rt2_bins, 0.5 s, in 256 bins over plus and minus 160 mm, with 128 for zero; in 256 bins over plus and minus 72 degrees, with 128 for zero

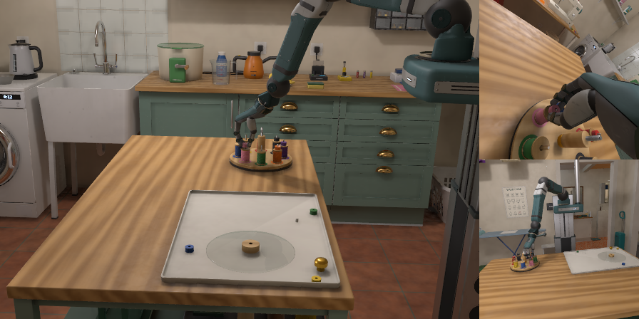R 606 -284 949, 0 0 -100, 88 -48 0, 13, tips 15 32 124, 25 59 125, 6 61 125. Base. Camera 399 1516 1469, 12 -94 -31, -99 -13 2

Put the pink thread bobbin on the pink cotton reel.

0 127 128 124 128 128 128 217 127 117 130 129 134 129 128 133 129 128 128 128
